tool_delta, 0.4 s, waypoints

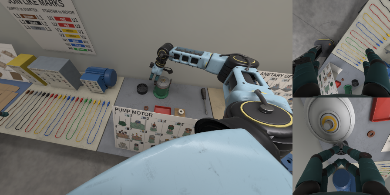R 49 519 488, -23 97 6, -26 0 -97, 4, tips 19 -10 131, 19 10 131, -19 6 130, -19 -5 130. L -495 332 76, 0 100 0, -44 0 90, 112, tips 19 66 131, 19 -66 131, -19 -66 131, -19 66 131. Base. Head -26 57. Camera 686, 0 84 54, 100 0 0

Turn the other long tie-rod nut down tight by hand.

R508485499527500608496t500516492i500474485m500478487r500522487 L500500500 B500500500 E501500
